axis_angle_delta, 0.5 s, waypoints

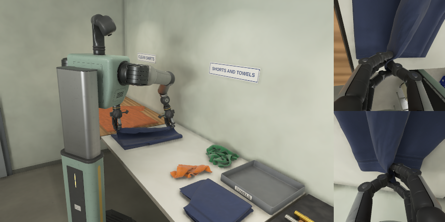R 655 -202 69, 8 -27 -96, 51 84 -20, 0, tips 0 -1 141, 23 3 144, 0 16 148, -23 -4 142. L 347 106 93, -9 -16 -98, -51 -84 18, 0, tips 0 3 142, 23 -1 144, 0 -14 148, -23 4 141. Base. Camera -891 -842 722, 87 39 -30, 42 -91 5

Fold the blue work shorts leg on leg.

right position: -1.2 -1.9 2.4; rotation: 0.92 -0.38 -0.03 2.8; gripper: 0.0; thumb: 0.0 1.5 -1.0; index: 0.0 -0.7 -0.3; middle: 0.0 -1.9 -0.8; ring: 0.0 0.1 0.0
left position: -2.1 -3.8 4.9; rotation: -0.75 0.64 -0.14 1.8; gripper: 0.0; thumb: 0.0 -1.7 -1.0; index: 0.0 0.6 -0.3; middle: 0.0 1.9 -0.7; ring: 0.0 0.0 0.0
base: 0.0 0.0 0.0
